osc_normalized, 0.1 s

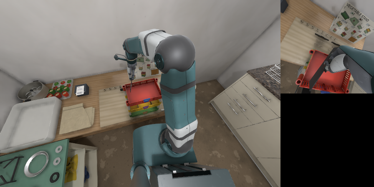R 471 205 395, -65 6 -75, 74 -14 -66, 0, tips 20 55 115, 20 42 64, 5 42 112. Base. Head -4 58. Camera 9 169 935, 53 -3 -84, -6 -100 0

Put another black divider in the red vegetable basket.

[-0.068, -0.038, -0.023, 0.012, -0.017, 0.119, 1.00, 0.000, 0.000, 0.000, 0.000, 0.000, 0.000, 0.000, 0.000, 0.000, 0.000, 0.000, 0.000, 0.000, 0.000]
